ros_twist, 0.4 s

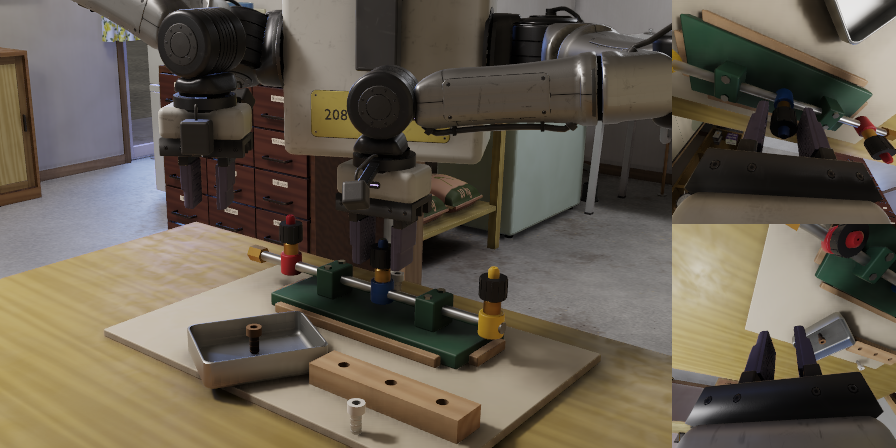R 435 -129 156, 0 0 -100, -12 99 0, 26. L 414 71 95, 0 0 -100, -28 -96 0, 37. Base. Camera 1335 248 417, -93 -23 -29, -24 97 0

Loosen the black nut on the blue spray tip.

right_twist: {linear: {x: 0.000, y: 0.000, z: 0.000}, angular: {x: 0.00, y: 0.00, z: 0.00}}
right_gripper: {position: 0.026}
left_twist: {linear: {x: 0.000, y: 0.000, z: -0.001}, angular: {x: 0.00, y: 0.00, z: -1.94}}
left_gripper: {position: 0.037}
cmd_vel: {linear: {x: 0.000, y: 0.000}, angular: {z: 0.000}}
